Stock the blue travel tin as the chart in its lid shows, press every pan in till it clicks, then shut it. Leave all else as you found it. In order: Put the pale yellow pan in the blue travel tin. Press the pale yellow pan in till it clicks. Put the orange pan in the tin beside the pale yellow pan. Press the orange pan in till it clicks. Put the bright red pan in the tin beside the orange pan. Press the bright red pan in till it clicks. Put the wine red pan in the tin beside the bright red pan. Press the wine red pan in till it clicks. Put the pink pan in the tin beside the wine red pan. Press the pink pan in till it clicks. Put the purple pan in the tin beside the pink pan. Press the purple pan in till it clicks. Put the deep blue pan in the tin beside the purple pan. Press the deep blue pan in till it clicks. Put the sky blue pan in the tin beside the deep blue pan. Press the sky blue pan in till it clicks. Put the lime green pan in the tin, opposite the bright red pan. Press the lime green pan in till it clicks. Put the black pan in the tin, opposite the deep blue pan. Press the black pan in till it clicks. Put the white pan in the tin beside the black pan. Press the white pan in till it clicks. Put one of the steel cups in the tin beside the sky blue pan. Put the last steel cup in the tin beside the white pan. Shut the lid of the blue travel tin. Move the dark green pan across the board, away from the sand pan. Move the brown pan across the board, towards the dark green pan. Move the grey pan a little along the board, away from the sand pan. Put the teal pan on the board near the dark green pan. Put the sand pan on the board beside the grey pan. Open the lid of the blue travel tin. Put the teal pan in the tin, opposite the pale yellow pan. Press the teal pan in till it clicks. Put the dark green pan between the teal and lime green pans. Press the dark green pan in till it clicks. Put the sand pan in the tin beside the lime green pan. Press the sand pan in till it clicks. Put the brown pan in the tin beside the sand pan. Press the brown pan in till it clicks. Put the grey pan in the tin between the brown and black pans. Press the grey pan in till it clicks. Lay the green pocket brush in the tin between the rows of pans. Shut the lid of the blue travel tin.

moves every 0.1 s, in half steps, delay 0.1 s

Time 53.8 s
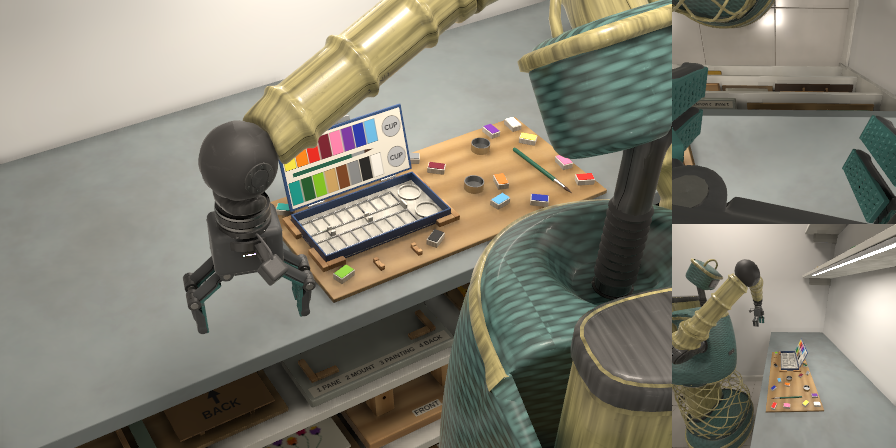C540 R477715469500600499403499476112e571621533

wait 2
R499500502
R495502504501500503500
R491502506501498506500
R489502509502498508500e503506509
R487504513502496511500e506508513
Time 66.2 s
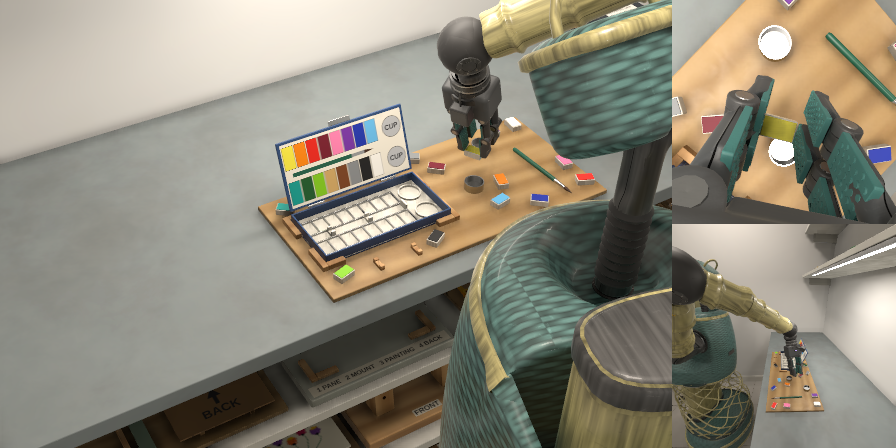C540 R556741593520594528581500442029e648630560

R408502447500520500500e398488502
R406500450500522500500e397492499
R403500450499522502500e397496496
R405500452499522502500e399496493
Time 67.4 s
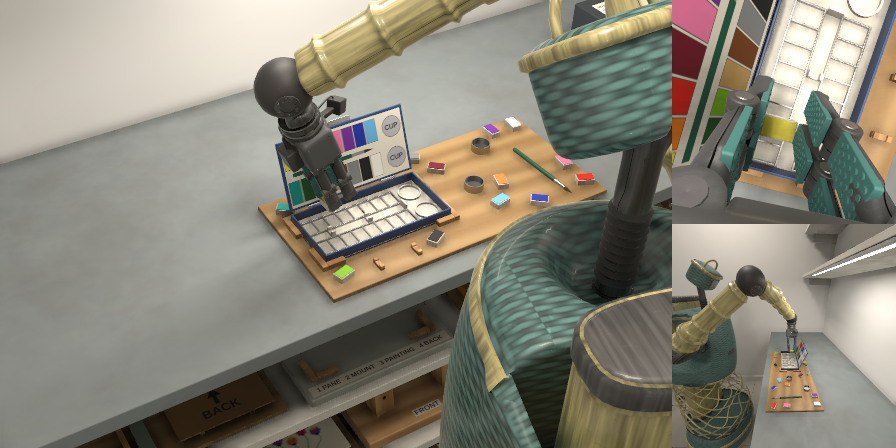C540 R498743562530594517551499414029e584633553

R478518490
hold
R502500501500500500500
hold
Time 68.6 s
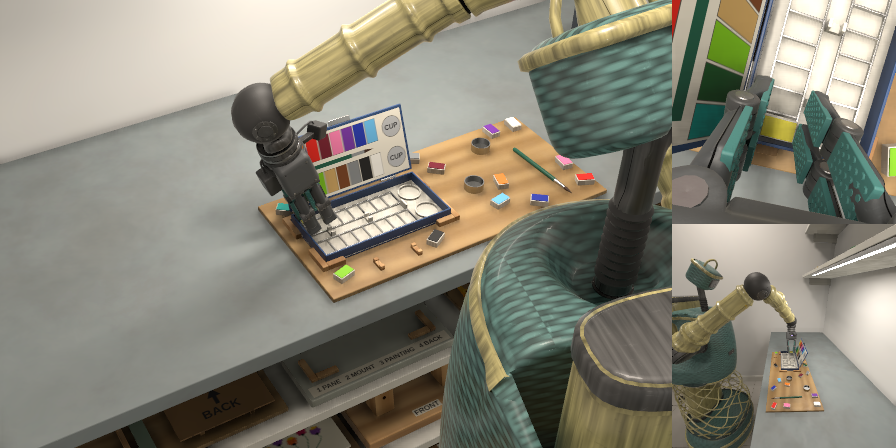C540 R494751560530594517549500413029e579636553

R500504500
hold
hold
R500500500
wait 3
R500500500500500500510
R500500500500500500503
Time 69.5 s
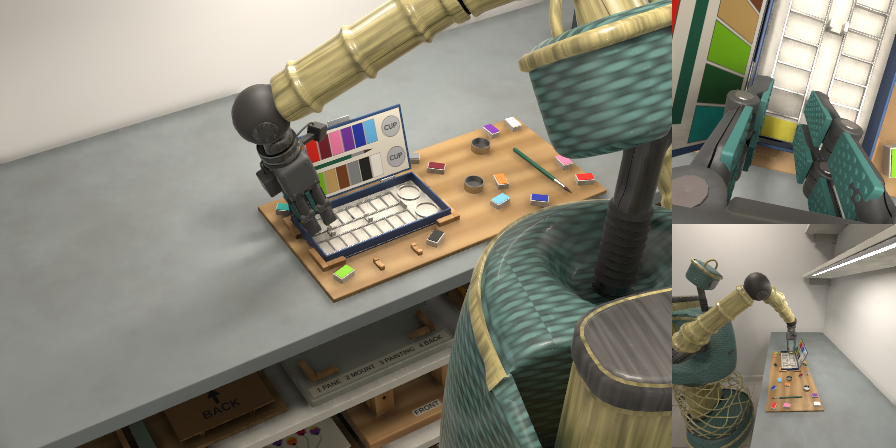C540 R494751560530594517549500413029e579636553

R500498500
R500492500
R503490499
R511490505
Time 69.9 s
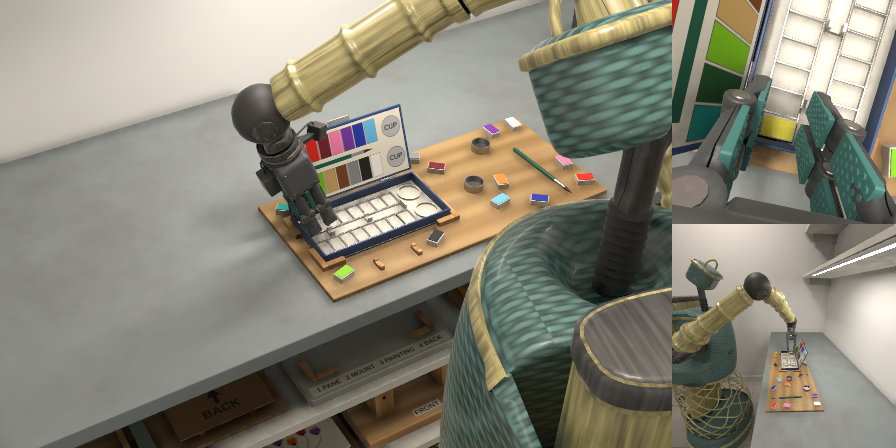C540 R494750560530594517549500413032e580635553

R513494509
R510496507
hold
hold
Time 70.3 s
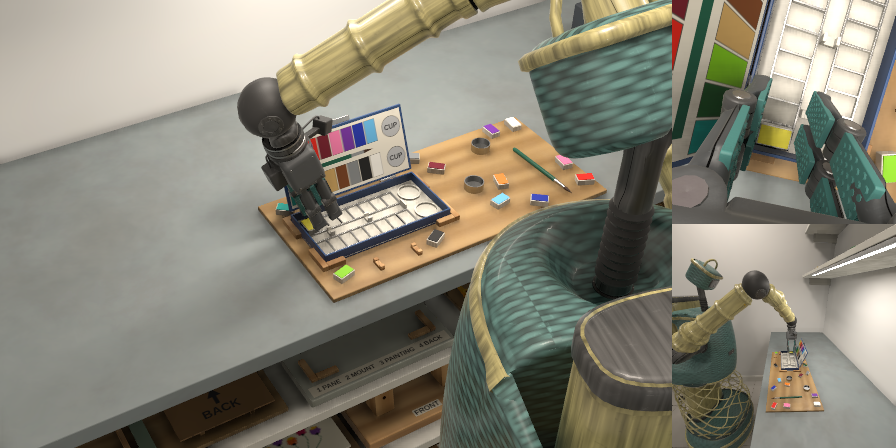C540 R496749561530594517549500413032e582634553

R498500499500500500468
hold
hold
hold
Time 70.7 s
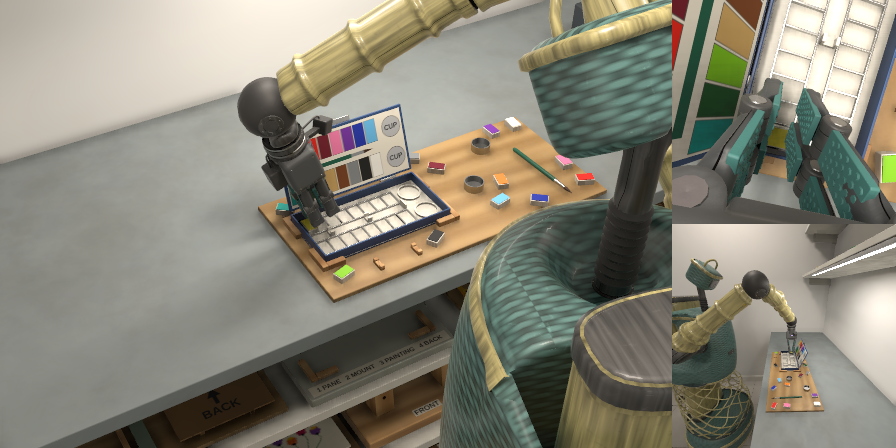C540 R496749561530594517549500413000e582634553

R500506500
R502518501
R502526501
R502522501
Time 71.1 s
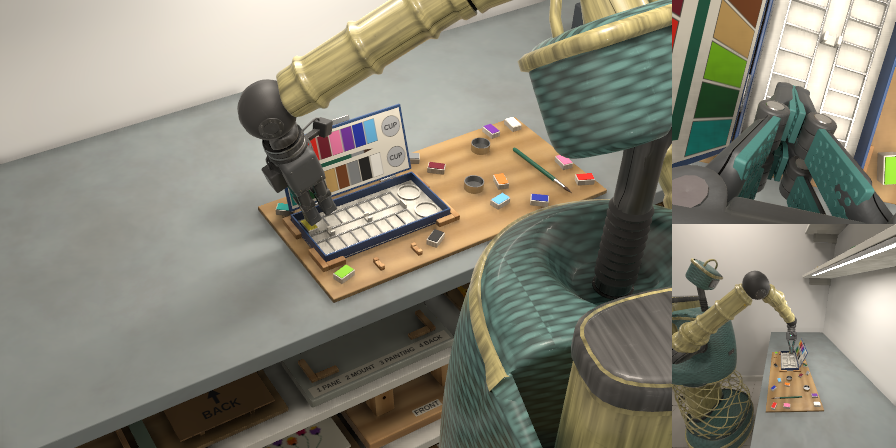C540 R496751561530594517549500413000e581635554

R502524501
hold
hold
R502508501e499506504
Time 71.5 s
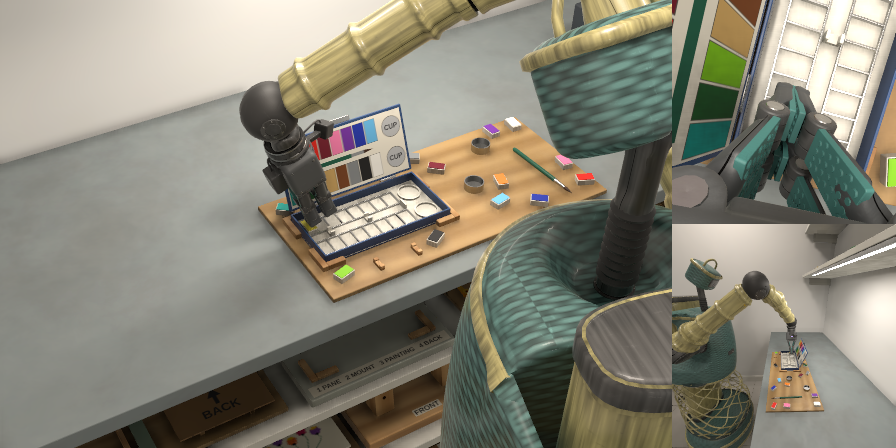C540 R496751561529594516549500413000e582635554

R502492501
R504472501
R509456501501500498538
R529458510501502498500
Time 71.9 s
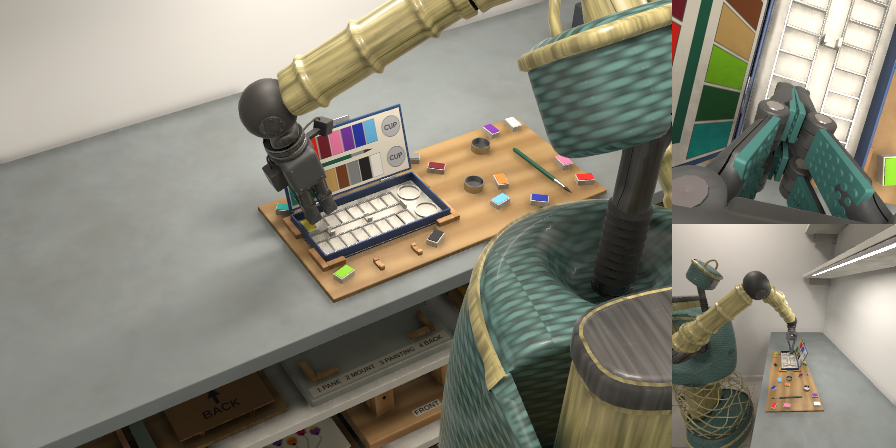C540 R497747561530594517549500413000e584633553

R555470522501504498500e556478506
R582482532501508498500e573480512
R596490537501510498500e579480511
R600496537501512496500e580482510
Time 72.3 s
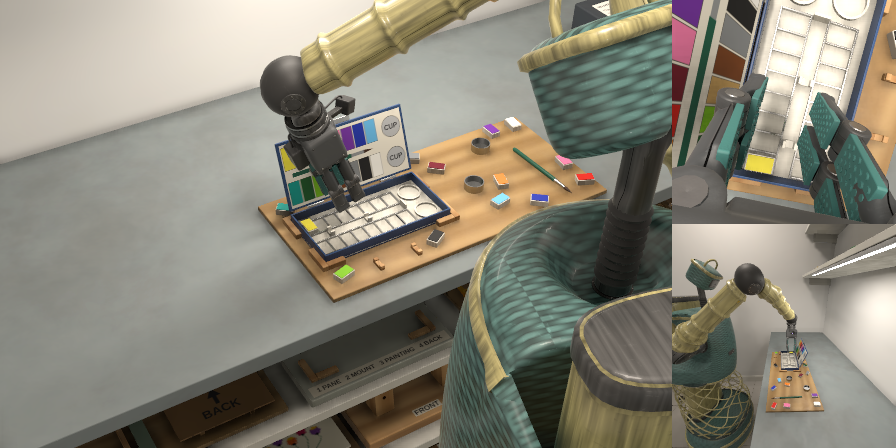C540 R510742567531594516545500411038e598628554

R603498537501512496500e577484507
R602500538502512494500e575486506
R602498538502514494500e574488504
R600498537502514494500e574490501
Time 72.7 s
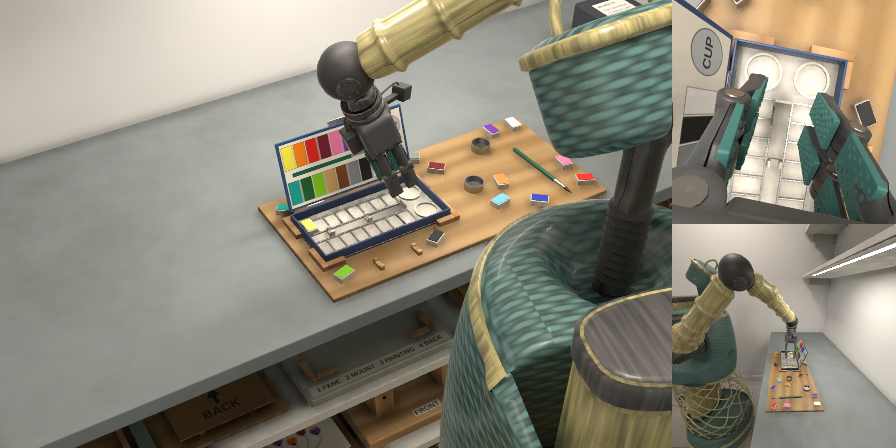C540 R535741576536592514536500407038e615625556

R602498538503514495500e575492499
R603500540502514494500e575494499
R602500538501512496500e573494498
R600502537501510496500e572498497
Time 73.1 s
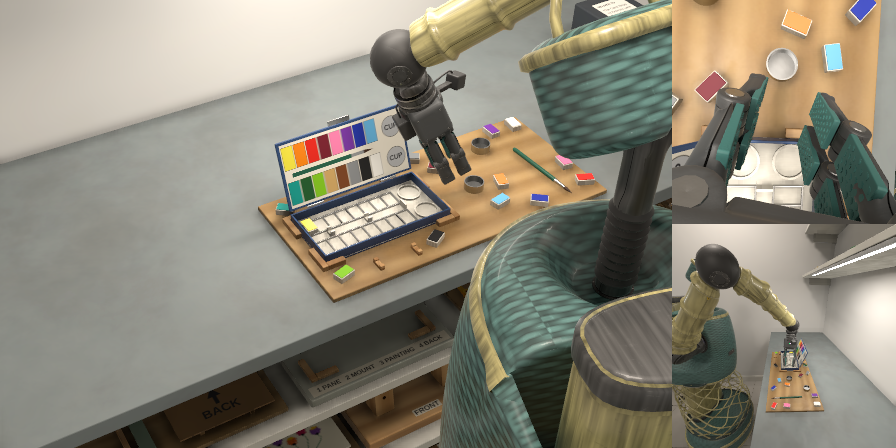C540 R555741583540591511527500404038e632623556

R595506534501510496500e567502496
R575516528501508496500e549508501
R549520520502504497500e528508504
R524516511
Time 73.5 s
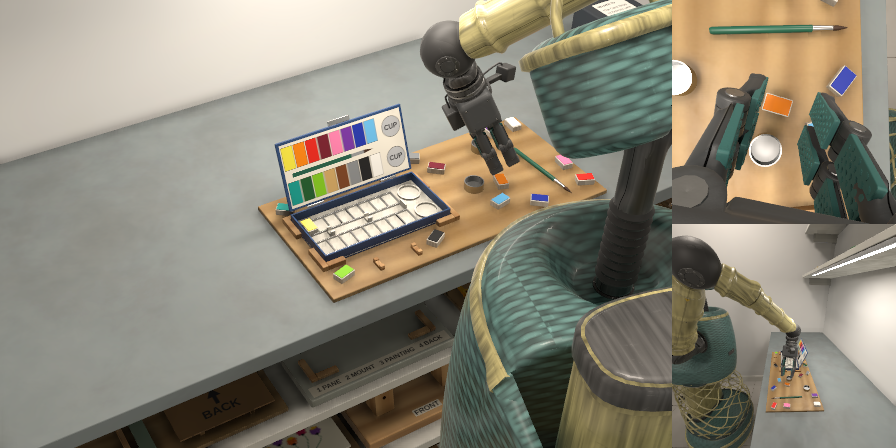C540 R574745590542590509521500402038e644625556

hold
hold
R498498499
R498502499
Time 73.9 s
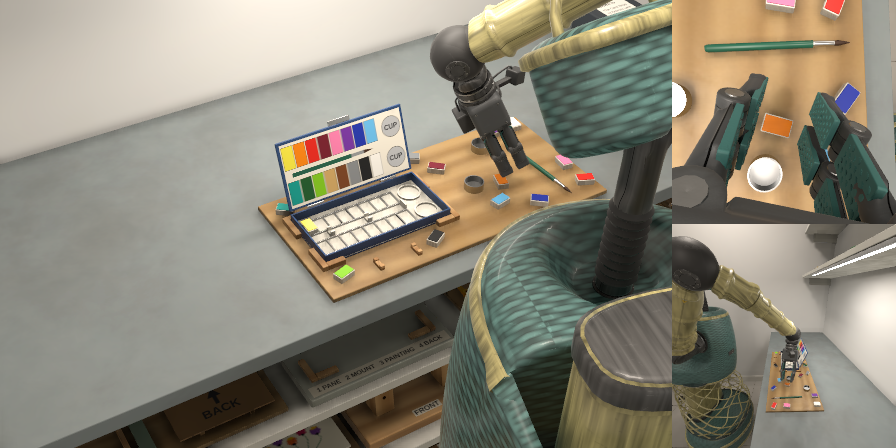C540 R575745591543590509521500402038e644625556

R499514497500502500500
R501526498
R501530498
R498526499
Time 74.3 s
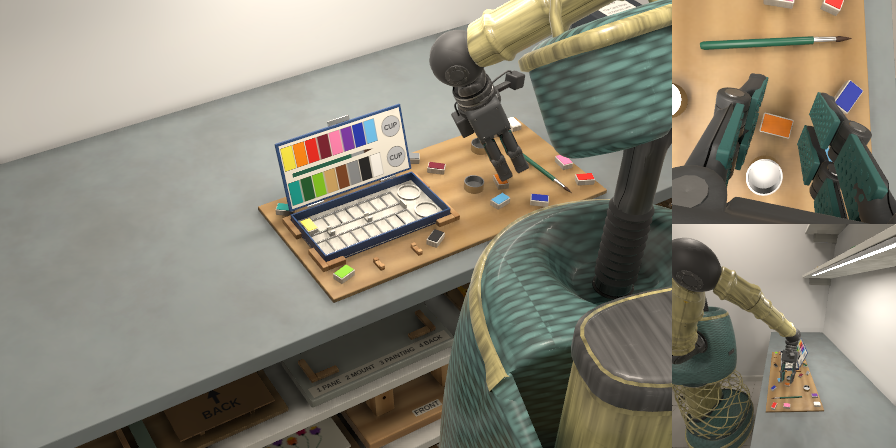C540 R575750591543590509520500402038e642626558

R498516499
R500508500
hold
hold
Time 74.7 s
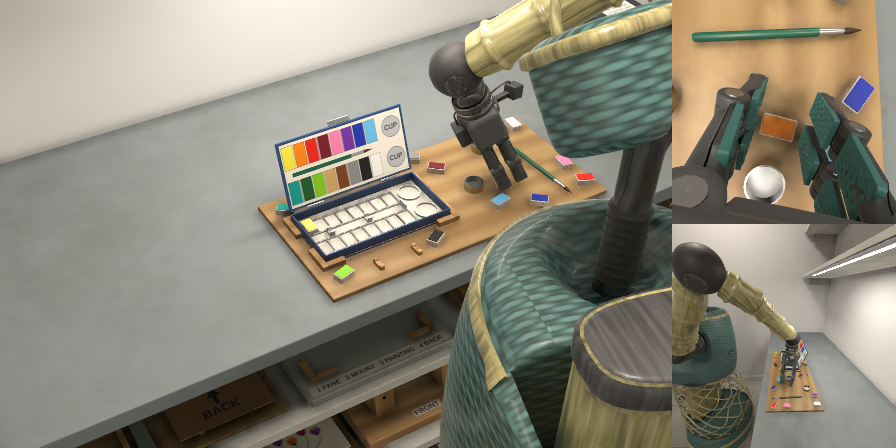C540 R575752590543590509520500402038e641627559

R498498499500500500482
hold
hold
hold
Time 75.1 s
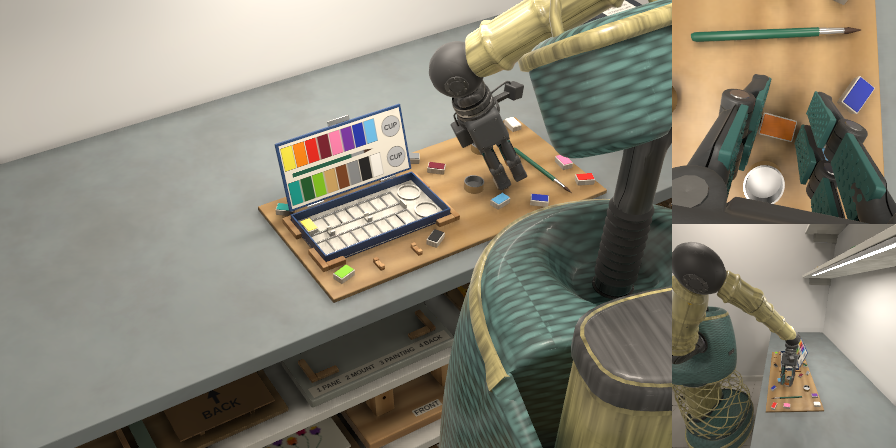C540 R575752590543590509520500402029e641627559

hold
hold
R500494500
R500484500e509498497
R498470499e513492492
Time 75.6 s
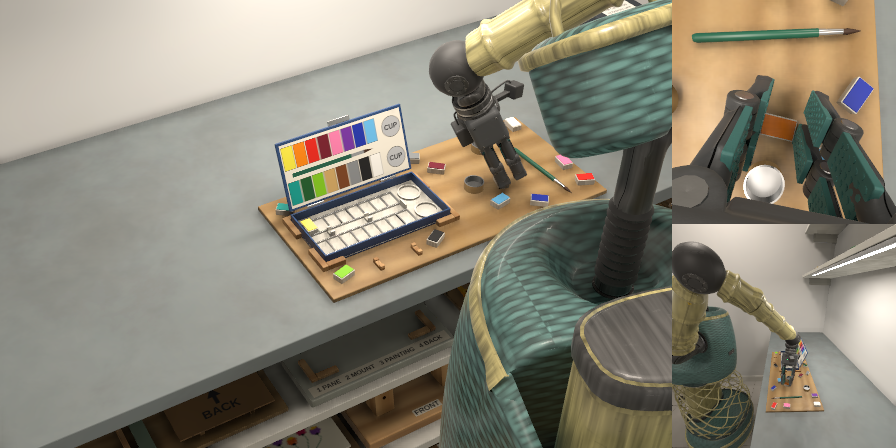C540 R575751590543590509520500402029e642627558

R494460498e509486487
R472460488500498500500e487484487
R444466480500496500500e463486490
R419478470500492500500e437490497
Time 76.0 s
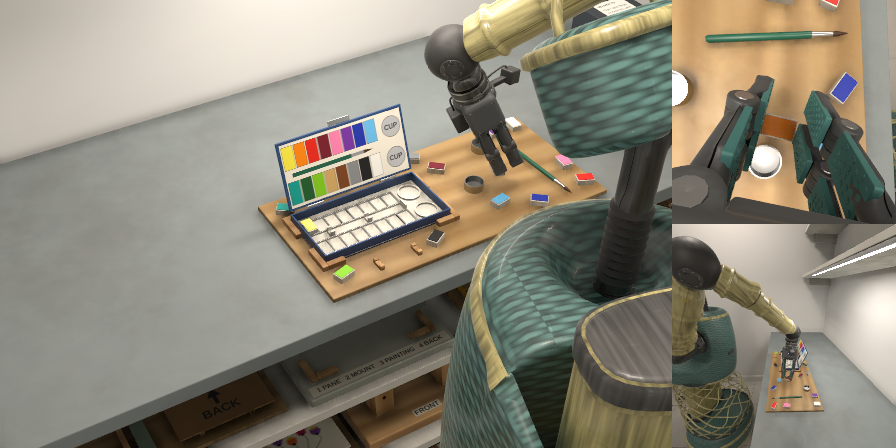C540 R569743588543590510522500402029e639624556

R405490466500490500500e422496499
R400498463500488500500e415500501
R400500463500488500500e418504501
R400500463499488502500e417506498
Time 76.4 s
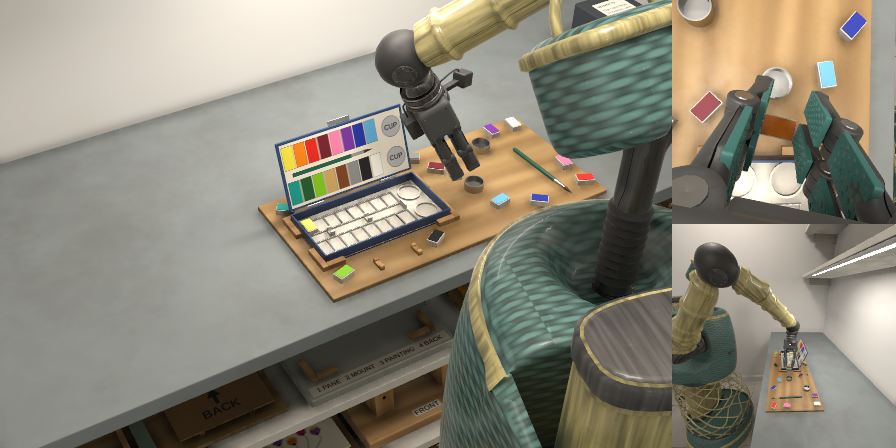C540 R548741581542590513530500405029e621623555

R400502463499486502500e418508496
R400500463500486500500e418510494
R400500463500486500500e419512492
R400502463499486502500e418514489
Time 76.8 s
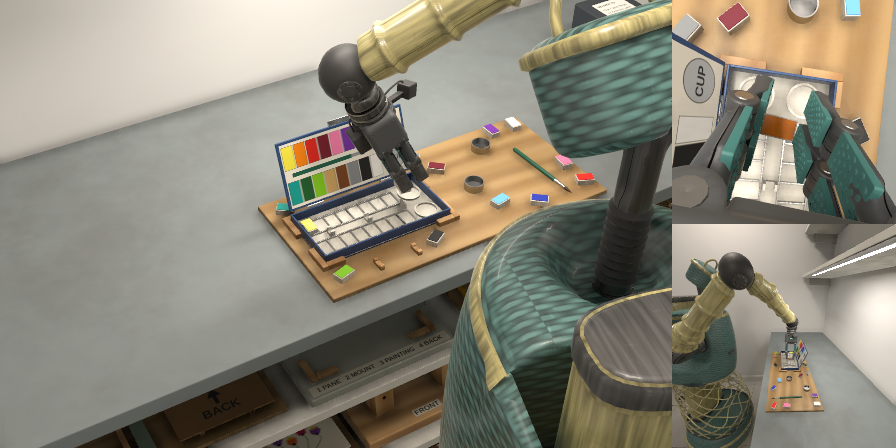C540 R526741572541590517539500408029e603625554

R402502464499488502500e421514486
R402504464502488501500e421518486
R408508465502490501500e423522485
R427516473500492500500e436522489
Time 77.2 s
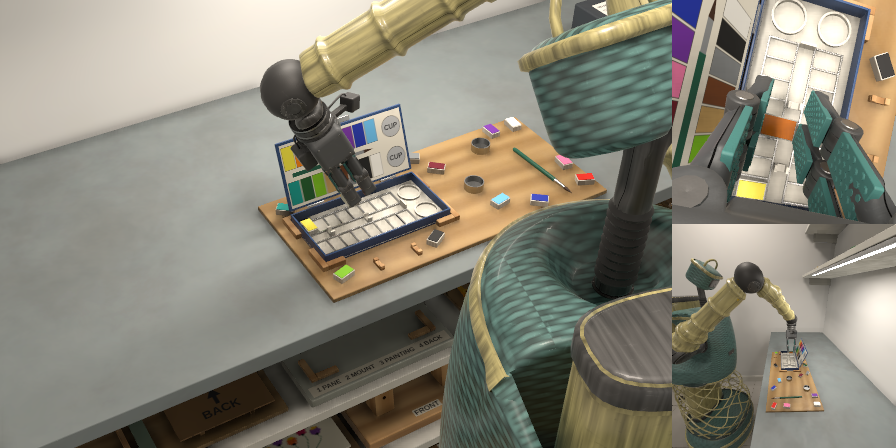C540 R503743564539590521548500412029e585629551

R450522481e454520494
R477516492501498503500e478512500
R495506497
hold
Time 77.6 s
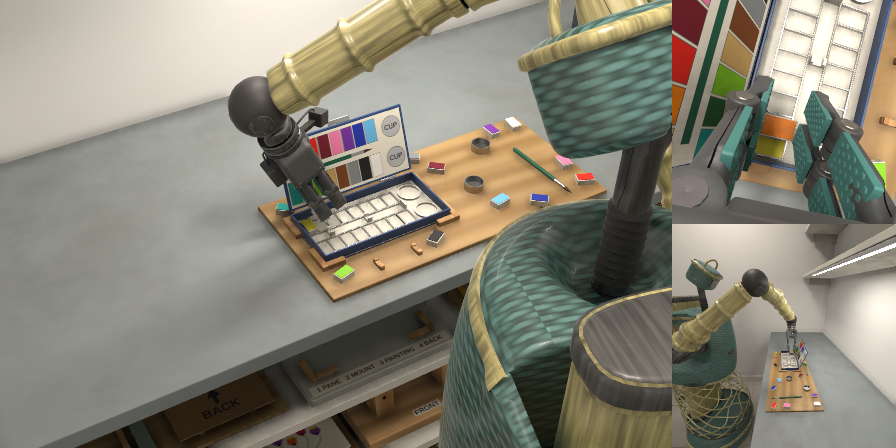C540 R498745562538590522549500413029e579632550

hold
hold
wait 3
R502500501
hold
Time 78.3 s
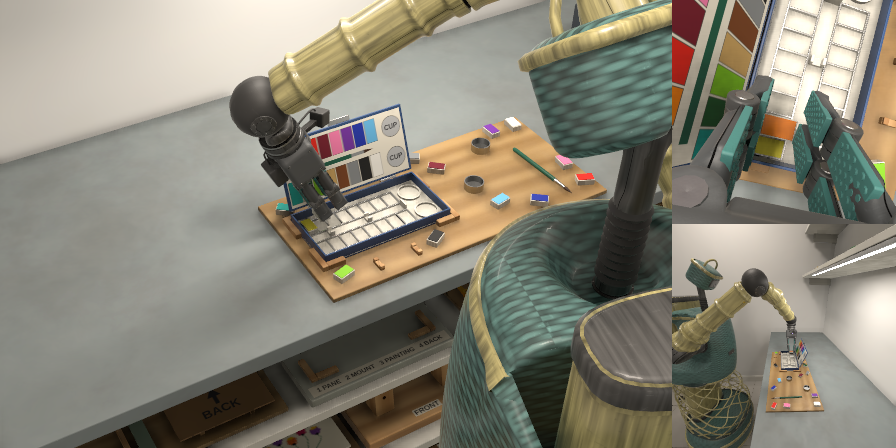C540 R498745562538590522549500413029e579632550

hold
hold
R497510501
R496520502
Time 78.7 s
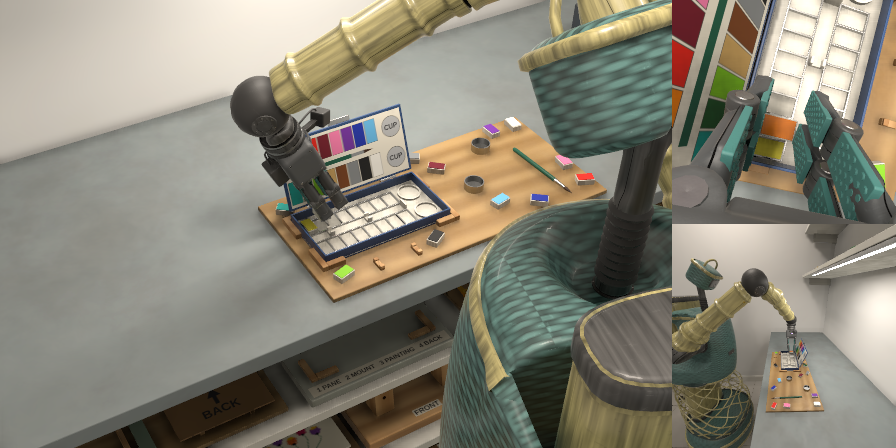C540 R498745562538590522549500413029e579632550

R497524501
R500518500
R500512500
R500508500
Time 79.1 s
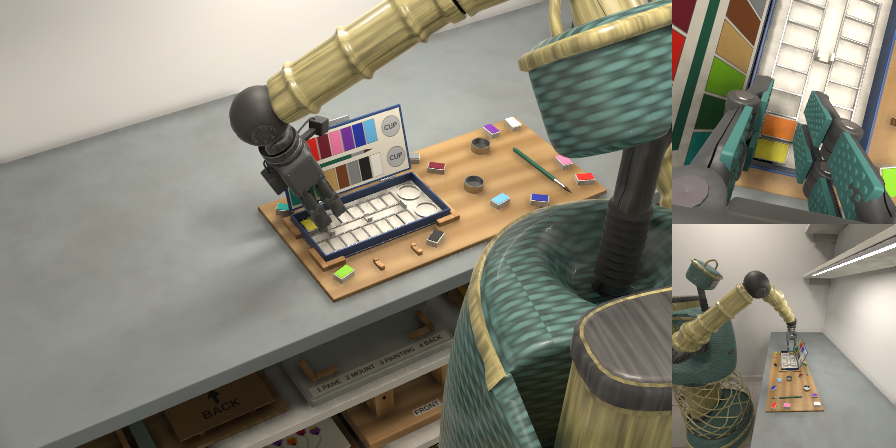C540 R498750562538590522549500413029e577634551

R500506500
hold
hold
R500500500
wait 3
R500500500500500500510
R500500500500500500503
R500498500
R500492500
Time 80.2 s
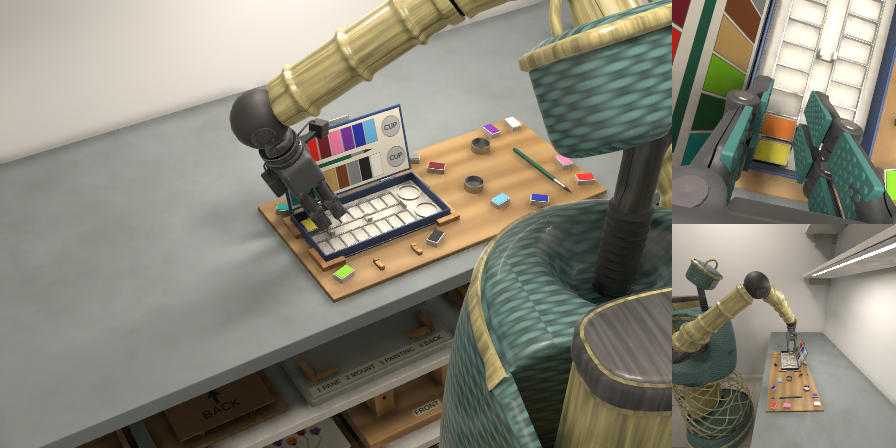C540 R498751562538590522549500413029e577634551

R504490501
R513492506
R516494508
hold
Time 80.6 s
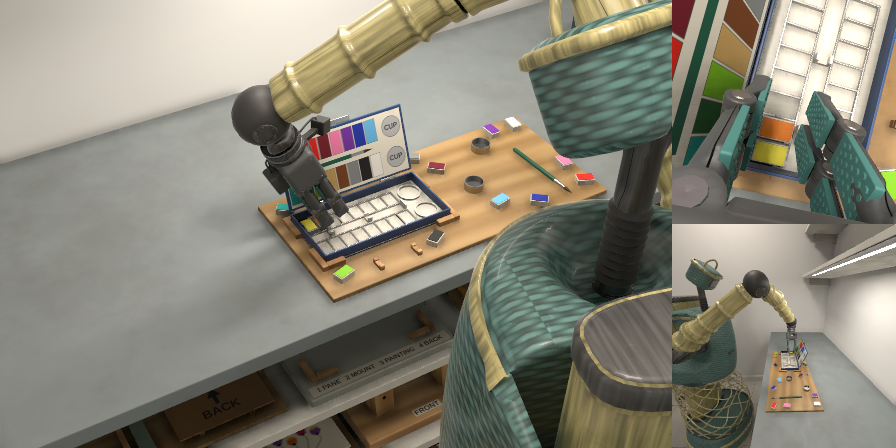C540 R500749563538590522549500413032e579633551

R502500501
R498502499500500500468
R500500500
hold
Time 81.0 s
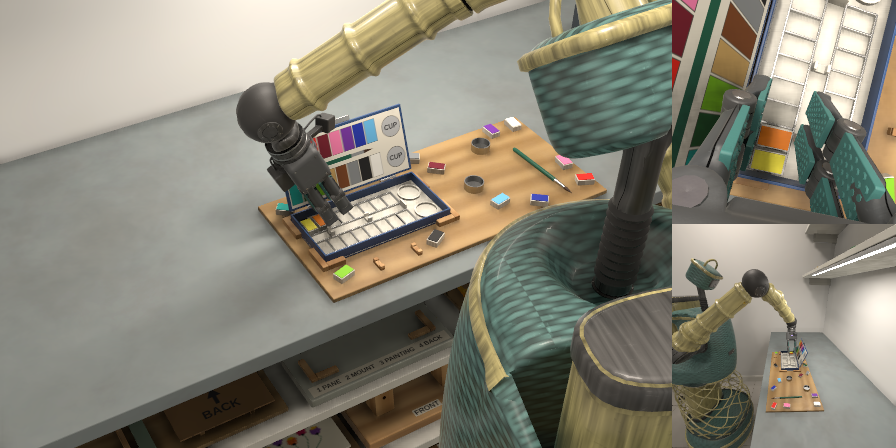C540 R500749564538590522549500413016e579633551

hold
R500502500
R500512500
R502524501
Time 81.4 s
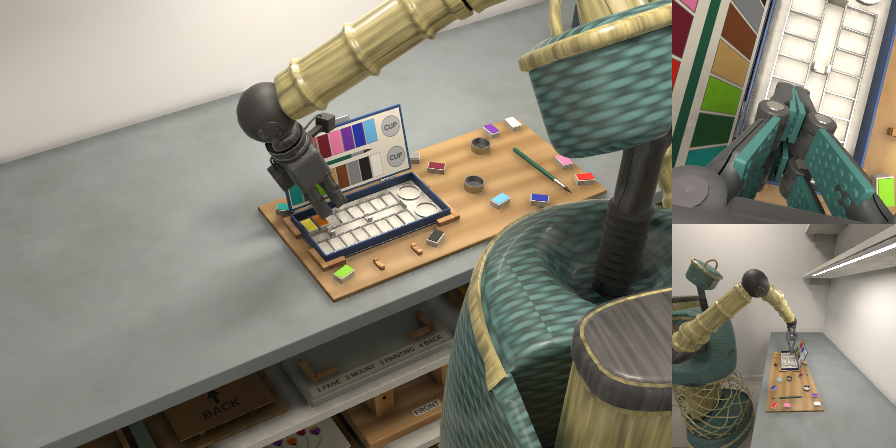C540 R500749564538590522549500413000e579633551

R502524501
R502522501
R502524501
R502524501499500497500e494516508
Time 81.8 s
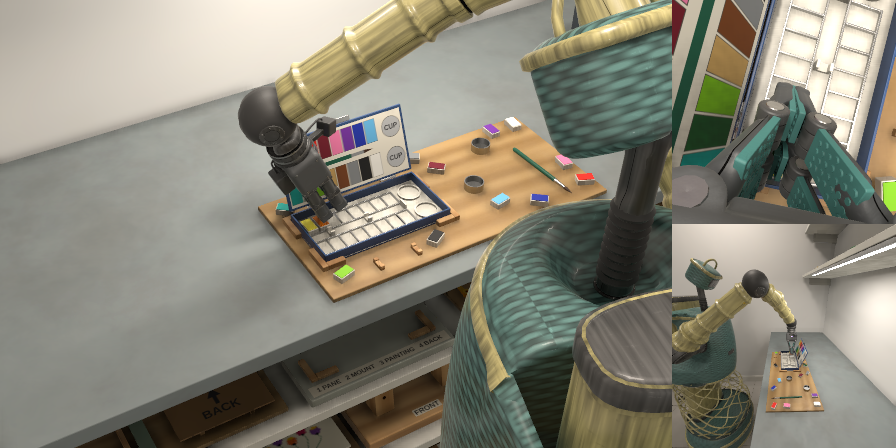C540 R500751564537590522549501413000e579633551

hold
hold
R502508501
R502492501
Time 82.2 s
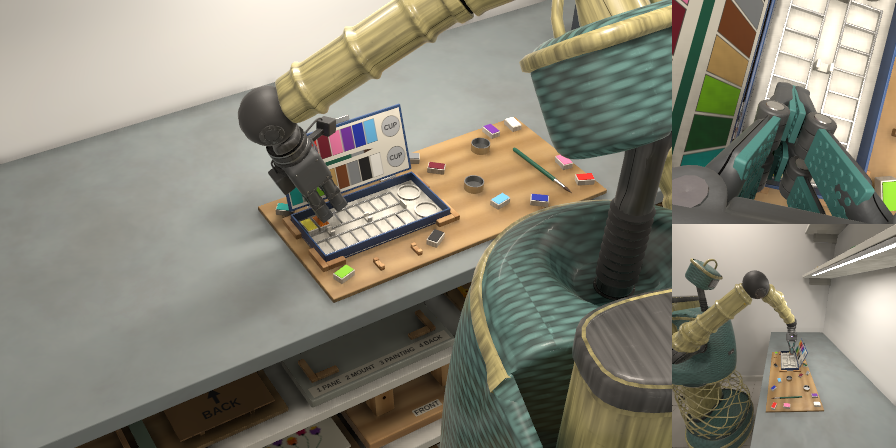C540 R500751564537590521549500413000e579634552

R503474502
R508458503500500500538
R529460507500494500500e540474500
R555470515500488500500e564474509
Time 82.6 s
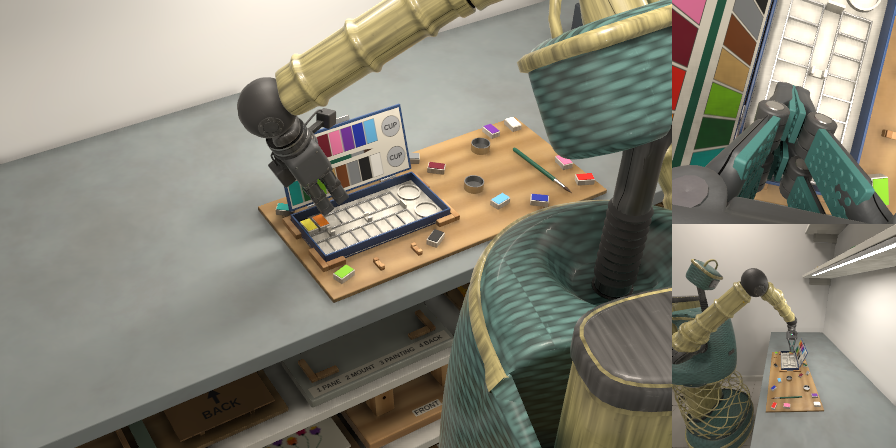C540 R503744565538590522551500414024e584630550

R579482521499482502500e585472513
R593490526499476502500e600474516
R599496527499472502500e607480516
R601498528497472501500e613484515
